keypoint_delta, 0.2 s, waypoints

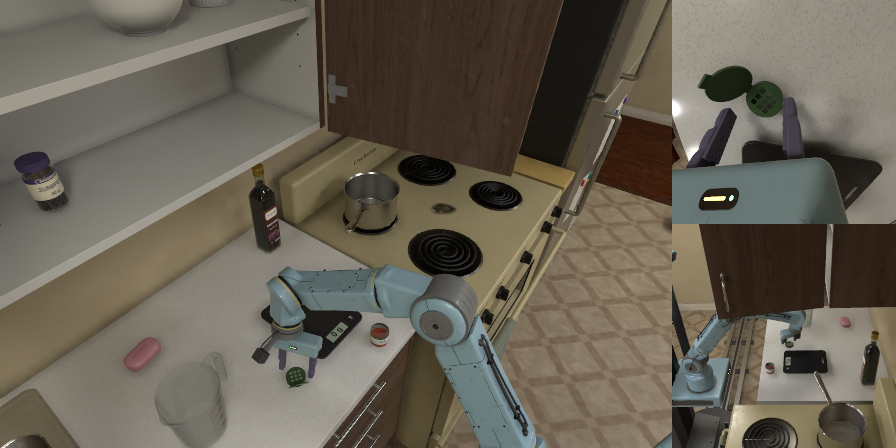R -126 860 547, -10 95 -30, -95 -1 30, 58. Camera 1809, -1 64 77, 100 1 0

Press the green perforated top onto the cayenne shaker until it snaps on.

R499515499
